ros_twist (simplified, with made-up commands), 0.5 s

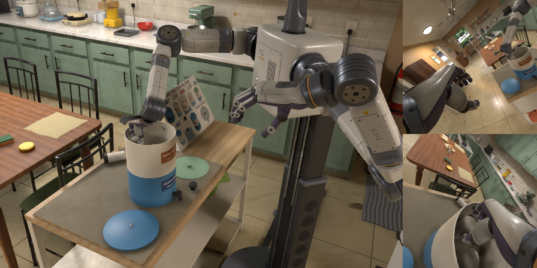R 569 -168 1082, 3 -12 -99, 28 -95 12, 26, tips 15 18 125, 15 73 126, 7 45 63, -10 43 56, -22 42 51. L 395 428 1433, 30 -28 -91, -66 63 -41, 50, tips 15 -14 125, 21 -79 125, 4 -79 125, -13 -80 121, -27 -82 110. Base. Camera 718 1021 1776, -29 -82 -49, -95 31 3

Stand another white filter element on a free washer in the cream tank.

right_twist: {linear: {x: 0.000, y: 0.000, z: -0.002}, angular: {x: 0.00, y: 0.00, z: 0.00}}
right_gripper: {position: 0.011}
right_thumb: {thumb_x: 0.000, thumb_y: 0.000, thumb_z: 0.000}
right_index: {index_x: 0.000, index_y: 0.000, index_z: 0.000}
right_middle: {middle_x: 0.000, middle_y: 0.000, middle_z: 0.000}
right_ring: {ring_x: 0.000, ring_y: 0.000, ring_z: 0.000}
right_little: {little_x: 0.000, little_y: 0.000, little_z: 0.000}
left_twist: {linear: {x: 0.000, y: 0.000, z: 0.000}, angular: {x: 0.00, y: 0.00, z: 0.00}}
left_gripper: {position: 0.050}
left_thumb: {thumb_x: 0.000, thumb_y: 0.000, thumb_z: 0.000}
left_index: {index_x: 0.000, index_y: 0.000, index_z: 0.000}
left_middle: {middle_x: 0.000, middle_y: 0.000, middle_z: 0.000}
left_ring: {ring_x: 0.000, ring_y: 0.000, ring_z: 0.000}
left_little: {little_x: 0.000, little_y: 0.000, little_z: 0.000}
cmd_vel: {linear: {x: 0.000, y: 0.000}, angular: {z: 0.000}}
